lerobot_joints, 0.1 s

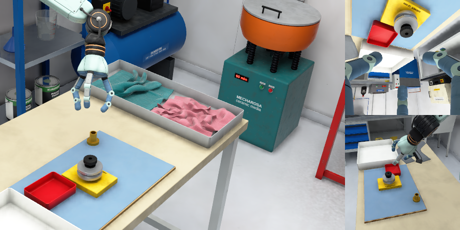R joints -10 14 91 -45 63 43, 537 -58 233, 25 -57 -78, 93 -9 36, 70, tips 0 -43 147, 37 21 147, -37 21 147. Torso joints 233. Camera 1240 -1306 1078, -29 81 -51, 91 39 11
{"j1.pos": -10.3, "j2.pos": 14.3, "j3.pos": 91.5, "j4.pos": -45.0, "j5.pos": 62.5, "j6.pos": 42.6, "grip.pos": 49, "thumb_x.pos": 0.0, "thumb_y.pos": -43.3, "thumb_z.pos": 146.9, "index_x.pos": 37.2, "index_y.pos": 21.4, "index_z.pos": 146.7, "middle_x.pos": -37.2, "middle_y.pos": 21.5, "middle_z.pos": 146.6, "t1.pos": 233.1}

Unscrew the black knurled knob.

{"j1.pos": -7.2, "j2.pos": 17.6, "j3.pos": 87.1, "j4.pos": -38.3, "j5.pos": 64.2, "j6.pos": 61.3, "grip.pos": 50, "thumb_x.pos": 0.0, "thumb_y.pos": -43.0, "thumb_z.pos": 147.4, "index_x.pos": 37.6, "index_y.pos": 21.6, "index_z.pos": 146.7, "middle_x.pos": -37.7, "middle_y.pos": 21.6, "middle_z.pos": 146.7, "t1.pos": 233.1}
